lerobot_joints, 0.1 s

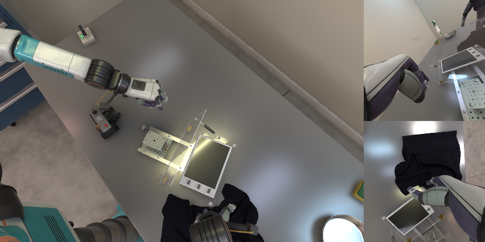R joints 110 64 -123 132 -102 61 30, 416 -189 149, 59 49 -65, -50 -41 -76, 45, tips 62 52 112, 24 116 113, 3 107 124, -14 97 119, -30 100 99. L joints 111 66 -133 119 76 -8 16, 478 159 162, 16 -30 -94, -67 66 -33, 0, tips 22 -44 80, 18 -50 119, 6 -36 87, -9 -31 78, -20 -32 71. Torso joints 496. Camera 362 -181 886, 18 32 -93, 76 -64 -8
{"right_j1.pos": 109.6, "right_j2.pos": 63.6, "right_j3.pos": -123.3, "right_j4.pos": 131.9, "right_j5.pos": -101.8, "right_j6.pos": 60.9, "right_j7.pos": 30.0, "right_grip.pos": 48, "right_thumb_x.pos": 62.3, "right_thumb_y.pos": 52.0, "right_thumb_z.pos": 111.7, "right_index_x.pos": 24.1, "right_index_y.pos": 116.3, "right_index_z.pos": 112.8, "right_middle_x.pos": 3.4, "right_middle_y.pos": 107.1, "right_middle_z.pos": 123.6, "right_ring_x.pos": -14.1, "right_ring_y.pos": 97.4, "right_ring_z.pos": 119.2, "right_little_x.pos": -30.3, "right_little_y.pos": 100.1, "right_little_z.pos": 99.4, "left_j1.pos": 110.8, "left_j2.pos": 65.8, "left_j3.pos": -133.0, "left_j4.pos": 119.0, "left_j5.pos": 75.9, "left_j6.pos": -7.9, "left_j7.pos": 15.6, "left_grip.pos": 0, "left_thumb_x.pos": 21.6, "left_thumb_y.pos": -44.4, "left_thumb_z.pos": 80.1, "left_index_x.pos": 17.7, "left_index_y.pos": -49.7, "left_index_z.pos": 119.3, "left_middle_x.pos": 5.9, "left_middle_y.pos": -36.3, "left_middle_z.pos": 86.9, "left_ring_x.pos": -8.9, "left_ring_y.pos": -31.3, "left_ring_z.pos": 78.3, "left_little_x.pos": -19.6, "left_little_y.pos": -32.3, "left_little_z.pos": 70.9, "t1.pos": 495.8}

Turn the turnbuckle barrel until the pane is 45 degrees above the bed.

{"right_j1.pos": 109.7, "right_j2.pos": 63.6, "right_j3.pos": -123.3, "right_j4.pos": 131.9, "right_j5.pos": -101.8, "right_j6.pos": 60.9, "right_j7.pos": 30.0, "right_grip.pos": 24, "right_thumb_x.pos": 55.3, "right_thumb_y.pos": 105.0, "right_thumb_z.pos": 72.7, "right_index_x.pos": 26.3, "right_index_y.pos": 136.5, "right_index_z.pos": 96.3, "right_middle_x.pos": 4.5, "right_middle_y.pos": 143.1, "right_middle_z.pos": 104.1, "right_ring_x.pos": -17.1, "right_ring_y.pos": 141.5, "right_ring_z.pos": 92.2, "right_little_x.pos": -39.3, "right_little_y.pos": 118.1, "right_little_z.pos": 83.4, "left_j1.pos": 110.7, "left_j2.pos": 65.9, "left_j3.pos": -133.0, "left_j4.pos": 119.0, "left_j5.pos": 75.9, "left_j6.pos": -7.9, "left_j7.pos": 15.6, "left_grip.pos": 0, "left_thumb_x.pos": 21.3, "left_thumb_y.pos": -44.8, "left_thumb_z.pos": 79.9, "left_index_x.pos": 17.4, "left_index_y.pos": -49.7, "left_index_z.pos": 119.7, "left_middle_x.pos": 6.6, "left_middle_y.pos": -36.6, "left_middle_z.pos": 87.1, "left_ring_x.pos": -9.0, "left_ring_y.pos": -31.1, "left_ring_z.pos": 77.9, "left_little_x.pos": -19.4, "left_little_y.pos": -32.3, "left_little_z.pos": 71.7, "t1.pos": 495.8}
